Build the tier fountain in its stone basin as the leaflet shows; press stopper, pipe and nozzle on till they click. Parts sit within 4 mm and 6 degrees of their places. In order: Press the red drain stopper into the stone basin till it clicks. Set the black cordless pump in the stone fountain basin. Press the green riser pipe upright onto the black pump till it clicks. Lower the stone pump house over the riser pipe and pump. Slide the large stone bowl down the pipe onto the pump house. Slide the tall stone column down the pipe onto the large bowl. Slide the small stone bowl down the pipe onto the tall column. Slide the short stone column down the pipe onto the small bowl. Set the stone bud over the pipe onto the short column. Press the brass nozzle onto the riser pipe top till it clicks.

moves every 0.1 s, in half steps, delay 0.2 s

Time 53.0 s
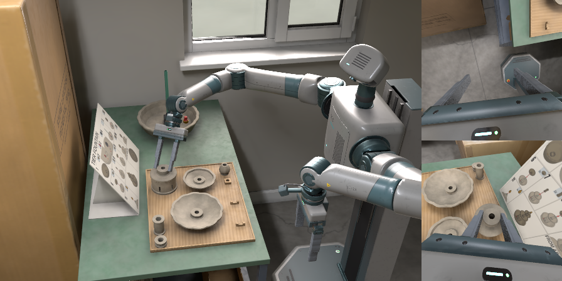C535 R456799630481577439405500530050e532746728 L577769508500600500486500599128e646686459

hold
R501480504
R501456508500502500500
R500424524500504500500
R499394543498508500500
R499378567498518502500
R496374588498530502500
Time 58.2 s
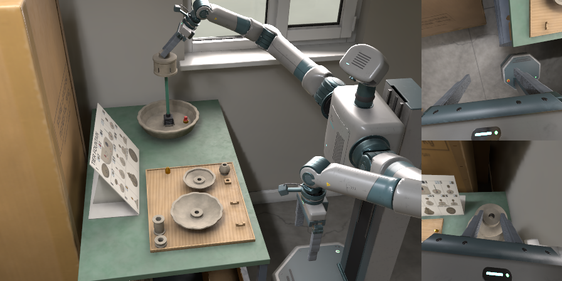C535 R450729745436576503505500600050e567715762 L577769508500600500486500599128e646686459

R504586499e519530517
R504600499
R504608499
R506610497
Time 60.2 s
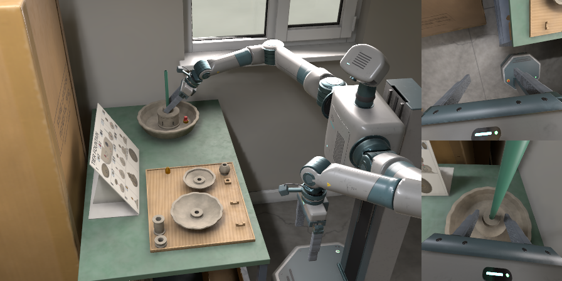C535 R450797745435576503504500600074e574736769 L577769508500600500486500599128e646686459

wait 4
R500498502
hold
hold
R502498500
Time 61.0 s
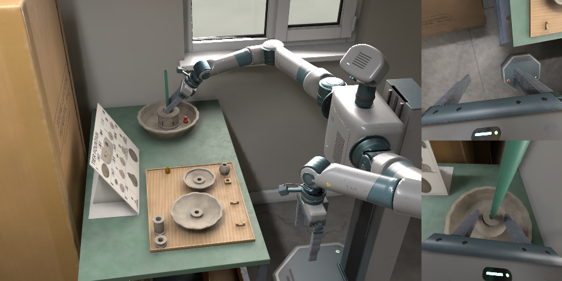C535 R450798745436576503504500600074e574736768 L577769508500600500486500599128e645686459

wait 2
R514482498
R530466495
R553442487498500500500
R574428471496500499500
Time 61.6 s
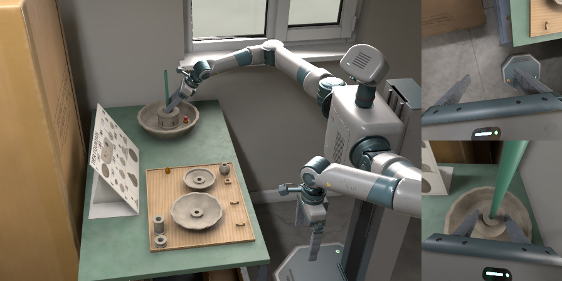C535 R450797745436576503504500600074e575736769 L577769508500600500486500599128e645686459

R590424444487502496500
R595434415479502493460
R595450389470502493460
R590468370466502489460
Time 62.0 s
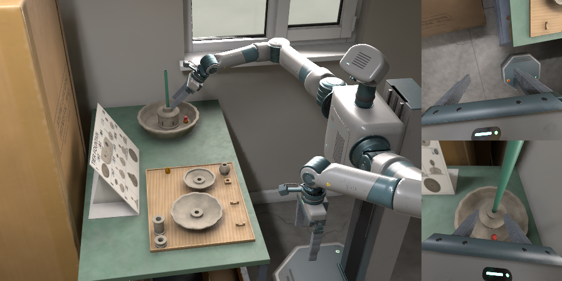C535 R461787741436577501505503600074e584734773 L577769508500600500486500599128e645686459

R584486358464502488487
R577496351462502488500
R572508348460502488500e491496497 Le498500500
R568512345460502488500
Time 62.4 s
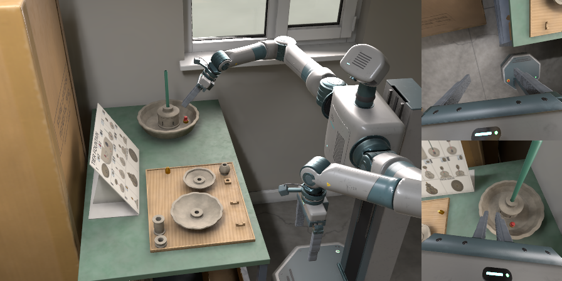C535 R475782721439579488507520598021e588734774 L577769508500600500486500599128e645686459

R563516344460502488500
R561520344460502488500
R557526345460504488500
R555526345460504488500
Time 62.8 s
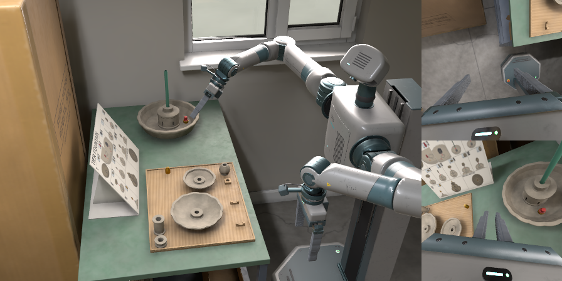C535 R485784698444578473511540591021e585733773 L577769508500600500486500599128e645686459

R555530345460502488500e447514476
R553530345460502490500e442516471
R552534347460502490500
R550534348460502490500
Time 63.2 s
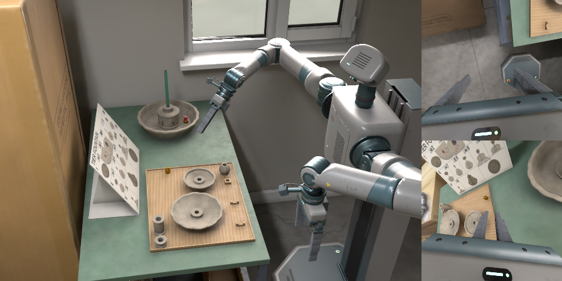C535 R493788673447574458516557581021e577736770 L577769508500600500486500599128e645686459

R548538348462502488500
R544538349462502488500e422560448
R542542349460502490500e423574440
R538544352460502490500
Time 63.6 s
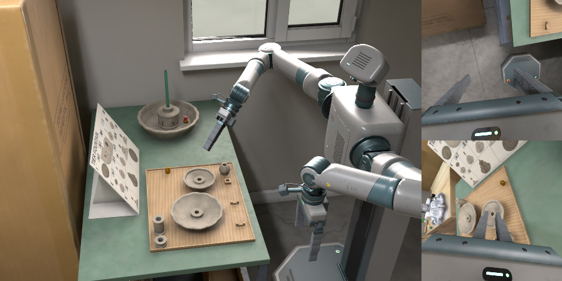C535 R500794650450566444520572567021e566742764 L577769508500600500486500599128e645686459

R536544362464502492500
R530542377470502493500
R522538401479502495500e467610437
R514534423485502496500e481600444
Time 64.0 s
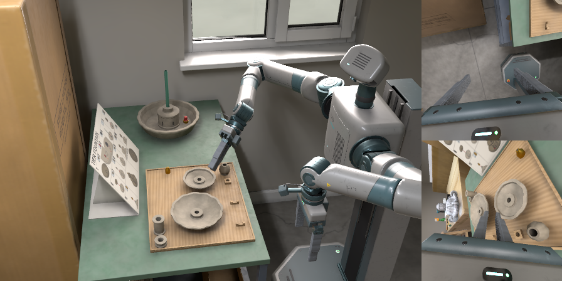C535 R506801627453557432525582551021e556757754 L577769508500600500486500599128e646686459

R505528444e491584457
R500522462e494564466
R498516474e496544476
R497512482498500500500e495526483
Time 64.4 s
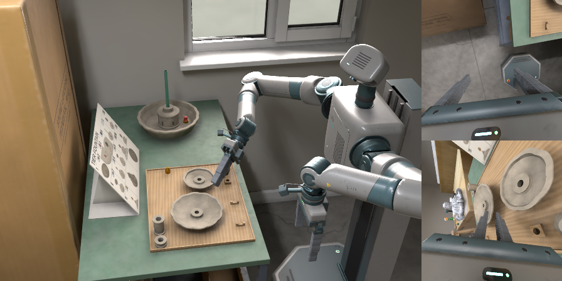C535 R508807614454552428528585544021e553771746 L577769508500600500486500599128e646686459

R496508488e496514488
R497506492e494506489
hold
hold
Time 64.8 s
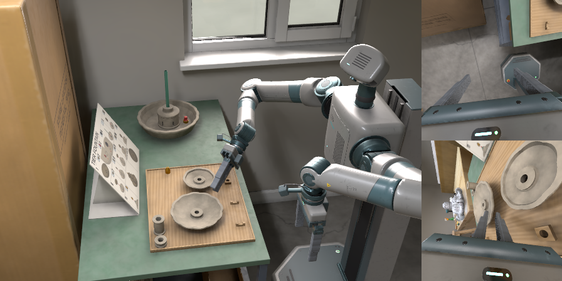C535 R507809611454552428528586544021e553774743 L577769508500600500486500599128e646686459

hold
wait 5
R492508489
R484518476
R476528463
